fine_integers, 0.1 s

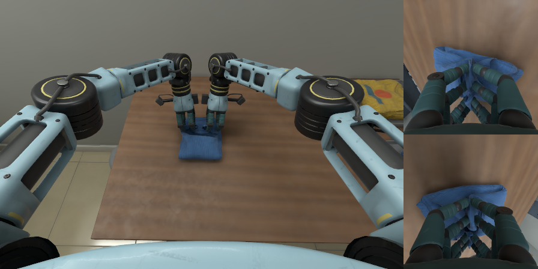R 504 -43 57, -38 10 -92, -93 -4 37, 0, tips 19 -9 129, 19 7 129, -19 10 130, -19 -8 129. L 505 48 56, -37 -11 -92, 93 -1 -37, 1, tips 19 9 128, 19 -8 129, -19 -9 129, -19 8 128. Base. Head 0 57. Camera 125 0 603, 54 0 -84, 0 -100 0
50407,-4279,5653,20718,-20289,-5078,0,1856,-929,12857,1857,667,12883,-1857,1017,12997,-1857,-782,12878,50460,4846,5640,-20460,-20716,5108,82,1864,890,12798,1857,-812,12865,-1857,-851,12877,-1857,773,12812,0,0,0,-12,10015

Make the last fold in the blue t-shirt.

50252,-4436,5591,21271,-20811,-4240,198,1856,-1631,12956,1857,1366,12881,-1857,1318,12896,-1857,-1384,12878,50388,4828,5582,-20980,-21237,4228,83,1859,1593,12999,1857,-1313,12865,-1857,-1352,12878,-1857,1374,12913,-3,3,1,-25,10017
